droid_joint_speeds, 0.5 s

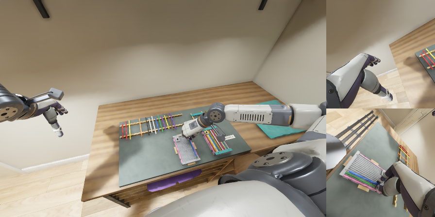R joints 21 85 -49 124 87 -41 -45, 365 -301 860, 8 -12 -99, 29 95 -9, 0, tips 15 36 125, 17 52 126, 7 44 71, -10 40 64, -21 39 58. L joints 88 55 -80 118 61 -82 64, 545 201 1069, 0 0 -100, -100 0 0, 96, tips 15 12 123, 21 -106 124, 4 -106 125, -13 -107 122, -28 -104 102. Torso joints 717. Base. Camera 122 -34 1431, 64 -30 -71, -42 -91 0

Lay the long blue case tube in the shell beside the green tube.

[0.00, 0.00, -0.01, 0.01, -0.04, -0.01, 0.03, 1.00, 0.000, 0.000, 0.000, 0.000, 0.000, 0.000, 0.000, 0.000, 0.000, 0.000, 0.000, 0.000, 0.000, 0.000, 0.000, 0.00, 0.00, 0.00, 0.01, 0.00, 0.00, 0.00, 0.00, 0.000, 0.000, 0.000, 0.000, 0.000, 0.000, 0.000, 0.000, 0.000, 0.000, 0.000, 0.000, 0.000, 0.000, 0.000, 0.000, 0.000, 0.000, 0.000]
